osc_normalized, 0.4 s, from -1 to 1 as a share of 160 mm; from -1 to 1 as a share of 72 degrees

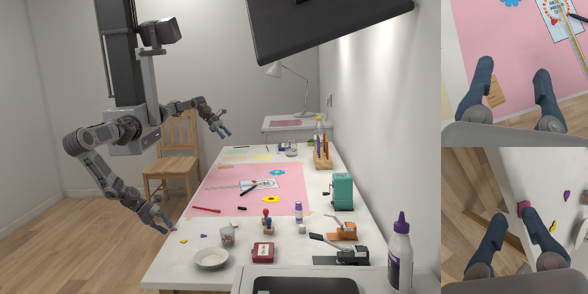R 252 -420 10, 71 0 -71, 71 -3 71, 18. L 383 298 196, 64 -30 -71, -42 -91 0, 50. Base. Camera 711 -1605 612, -18 95 -24, 98 16 -9

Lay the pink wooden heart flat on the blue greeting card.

[0.081, -0.005, -0.006, -0.006, -0.001, 0.006, 0.50, 0.000, 0.000, 0.000, 0.000, 0.000, 0.000, -0.38, 0.000, 0.000, 0.000]
